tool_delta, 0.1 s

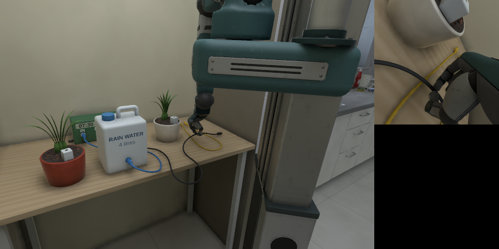R 70 431 1000, 29 95 11, -52 6 85, 0, tips 18 34 107, 19 52 108, 7 45 64. Base. Camera 466, 1 35 94, 100 -4 0

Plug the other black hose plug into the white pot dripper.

R501500504500500500525t497484501i497524500m500499508 B500500500
